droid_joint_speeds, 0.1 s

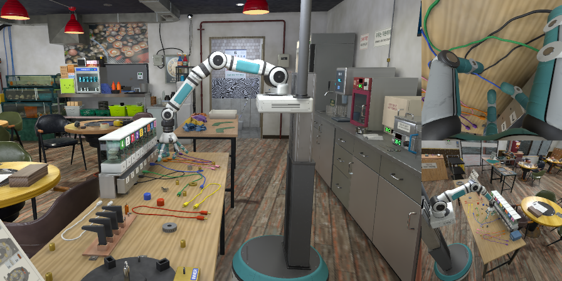R joints -13 69 73 0 38 45, 670 145 933, 0 0 -100, 85 -53 0, 42, tips 0 -36 138, 113 -37 129, 15 20 133, -15 21 133, -113 -37 129. Torso joints 919. Base. Camera 240 1943 1418, 10 -97 -21, -99 -10 -1

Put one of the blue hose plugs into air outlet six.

[0.00, 0.09, -0.12, 0.00, 0.03, 0.00, 0.82, 0.000, 0.035, 0.005, 0.000, 0.000, 0.000, 0.023, 0.022, -0.002, -0.012, 0.025, 0.000, 0.000, 0.000, 0.000, 0.000, 0.000, 0.000, 0.00]
